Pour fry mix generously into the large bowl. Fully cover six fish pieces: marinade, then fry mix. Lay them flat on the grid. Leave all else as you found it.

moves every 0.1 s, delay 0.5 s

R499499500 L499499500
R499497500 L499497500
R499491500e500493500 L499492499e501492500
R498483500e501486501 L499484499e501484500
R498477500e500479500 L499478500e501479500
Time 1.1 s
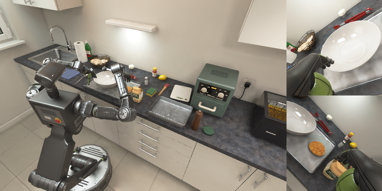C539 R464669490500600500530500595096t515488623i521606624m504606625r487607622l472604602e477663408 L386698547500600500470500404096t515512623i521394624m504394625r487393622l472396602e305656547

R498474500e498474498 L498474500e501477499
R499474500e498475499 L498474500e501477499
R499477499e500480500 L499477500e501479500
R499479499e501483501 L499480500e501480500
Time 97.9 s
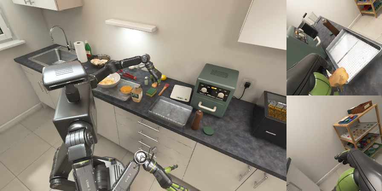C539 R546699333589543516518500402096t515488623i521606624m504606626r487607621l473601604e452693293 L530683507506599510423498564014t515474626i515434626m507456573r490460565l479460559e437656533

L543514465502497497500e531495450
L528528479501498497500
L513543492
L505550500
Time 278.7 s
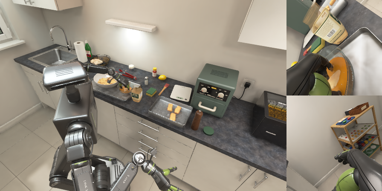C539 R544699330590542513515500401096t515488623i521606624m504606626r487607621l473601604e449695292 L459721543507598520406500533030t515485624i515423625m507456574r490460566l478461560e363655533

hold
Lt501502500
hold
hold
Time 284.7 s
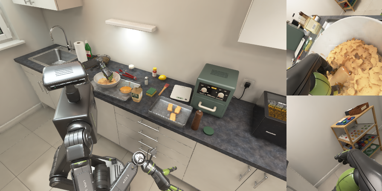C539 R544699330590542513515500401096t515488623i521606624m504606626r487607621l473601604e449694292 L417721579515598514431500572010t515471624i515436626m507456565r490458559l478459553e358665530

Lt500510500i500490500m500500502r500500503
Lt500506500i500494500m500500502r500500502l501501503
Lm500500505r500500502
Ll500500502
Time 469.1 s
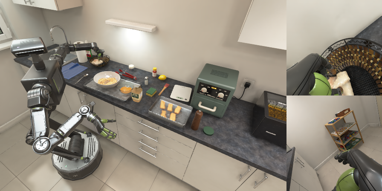C539 R454699412590543511513500401096t515488623i521606624m504606626r487607621l473601604e359695376 L374713686479598503464495407021t515478624i515428626m506457574r490460566l478461560e306656628

hold
hold
Li500501499
Lt500489500i500511500
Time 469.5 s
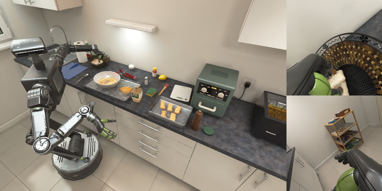C539 R454699412590543511513500401096t515488623i521606624m504606626r487607621l473601604e359695376 L374718685479598503464495407021t515478624i515427626m506457574r490460566l478461560e306657628

L500500499t500496500i500504500
L500501499t501492499i501508499m500500498r500500498l501500498
Lt501486496i502514496m500500497r500500497
Ll501500497
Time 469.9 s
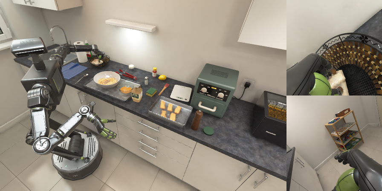C539 R454699412590543511513500401096t515488623i521606624m504606626r487607621l473601604e359695376 L374718685479598503464495407021t515478624i515428626m506457574r490460566l478461560e306657628

Lt501488497m500500497r500500497l501500497
Lm500500497r500500497
Lt501492498m500500497l500500498
L499498499m500500497r500500497l500500498
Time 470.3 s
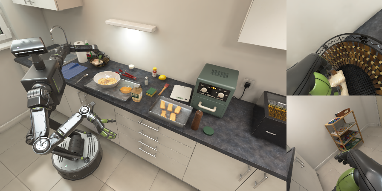C539 R454699412590543511513500401096t515488623i521606624m504606626r487607621l473601604e359695376 L374719685479598503464495407013t515473624i516433625m506456573r490460565l479461559e307657628

L499492499i501509498m500500497l500500498
L499484499t501492498m500500497r500500497l500499498
L499475499m500500497l500499498
L499468499502500499500t501492498i501507498m500500497r499499498l500499498
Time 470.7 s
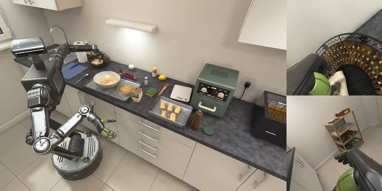C539 R454699412590543511513500401096t515488623i521606624m504606626r487607621l473601604e359695376 L374719685479598503464495407006t515467623i516437624m506456569r490460562l479461556e307657628

L499462499503500499500m500499498
L498462499503500499500i501507498l500499499
L499466498m500499499r500499499
L499475498501500500500l500499499
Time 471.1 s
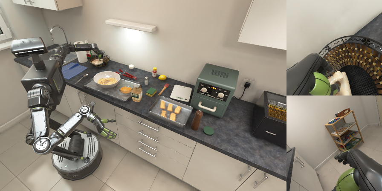C539 R454699412590543511513500401096t515488623i521606624m504606626r487607621l473601604e359695376 L374714685479598503464495407002t515465623i516441624m507456566r491460559l479460553e306657628

L500487499501500500500t501493498r500498499
Lt500493498
hold
Li500506498
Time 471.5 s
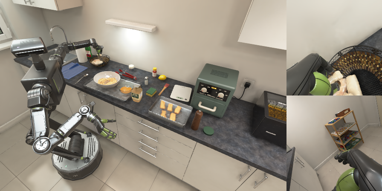C539 R454699412590543511513500401096t515488623i521606624m504606626r487607621l473601604e359695376 L374701686480598506464499407000t516464623i516442624m507456563r490459557l478459552e304656628

Li501507498
hold
hold
Lt501493498
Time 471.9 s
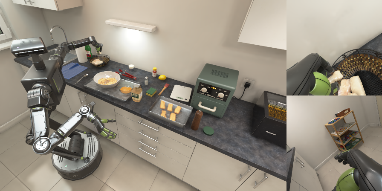C539 R454699412590543511513500401096t515488623i521606624m504606626r487607621l473601604e359695376 L374694685480598507464500407000t516463623i517443624m507455563r490457556l478458551e304655628

hold
hold
hold
hold
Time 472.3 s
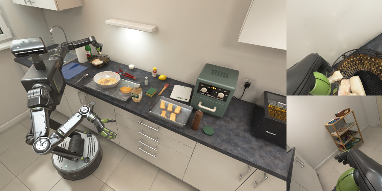C539 R454699412590543511513500401096t515488623i521606624m504606626r487607621l473601604e359695376 L374694685480598507464500407000t515462623i517443624m507455562r490457556l478458551e304655628

Lt501494499i501505499
Lt501495499
hold
Lt501496499i500505499
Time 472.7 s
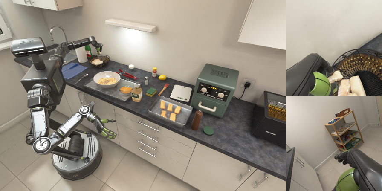C539 R454699412590543511513500401096t515488623i521606624m504606626r487607621l473601604e359695376 L374694685480598507464500407000t515462623i517443624m507455562r490457556l478458551e304655628

Lt500498499i499503499m500500501l500500501
Lt500499500i499502500m500500502r500500502l501501502
Lt500499500i500501500m500501504r500501503l501501503
Lt500499500i500501500m500501505r500501504l501501503
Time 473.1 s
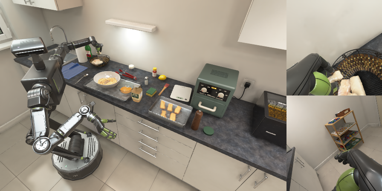C539 R454699412590543511513500401096t515488623i521606624m504606626r487607621l473601604e359695376 L374694685480598507464500407000t515462623i517443624m507455562r490457556l478458551e304655628

Lm500501505r500501503l500501503
Lt500499500i500502500r500501503l500501503
Li500501500m500500503r500501503
Ll501500502
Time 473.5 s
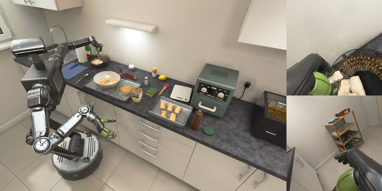C539 R454699412590543511513500401096t515488623i521606624m504606626r487607621l473601604e359695376 L374694685480598507464500407001t515464624i516441625m507455564r490457557l478459552e304655628

Li500503499m500500502
Lr500500501
Lm500500502r500500501l500500501
Li500502499
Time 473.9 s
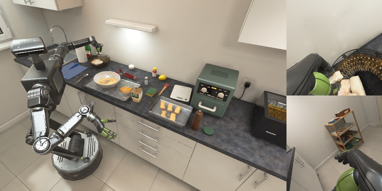C539 R454699412590543511513500401096t515488623i521606624m504606626r487607621l473601604e359695376 L374694685480598507464500407002t515466624i516440626m507457569r490459561l478460556e304655628

Lr500500501
hold
hold
hold
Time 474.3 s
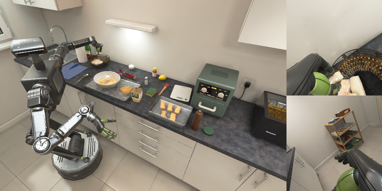C539 R454699412590543511513500401096t515488623i521606624m504606626r487607621l473601604e359695376 L374694685480598507464500407003t515466625i516440626m507457571r490459563l479460557e304655628

hold
hold
hold
hold
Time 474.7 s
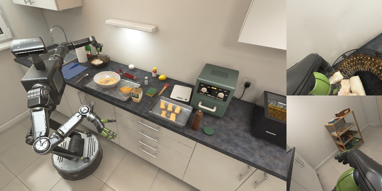C539 R454699412590543511513500401096t515488623i521606624m504606626r487607621l473601604e359695376 L374694685480598507464500407003t515467625i516440625m507457573r490459564l479460558e304655628

hold
hold
hold
hold
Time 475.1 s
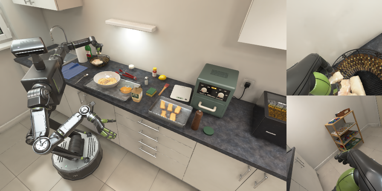C539 R454699412590543511513500401096t515488623i521606624m504606626r487607621l473601604e359695376 L374694685480598507464500407003t515467625i516440625m507457573r490459564l479460558e304655628

hold
hold
hold
hold
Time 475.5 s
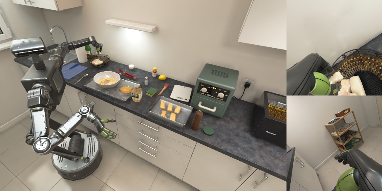C539 R454699412590543511513500401096t515488623i521606624m504606626r487607621l473601604e359695376 L374694685480598507464500407003t515467625i516440625m507457573r490459564l479460558e304655628

hold
hold
hold
hold
